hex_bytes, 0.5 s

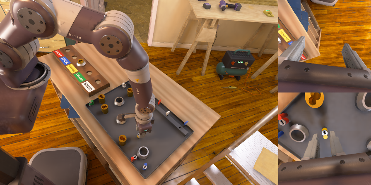R 58 693 360, 0 100 0, -28 0 96, 28. L -600 455 640, 0 100 0, -99 0 -11, 94. Base. Camera 1555, 6 76 65, 100 -7 0

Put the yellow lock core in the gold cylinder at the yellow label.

80B8088EA800800800B36800800800800800800000800800800
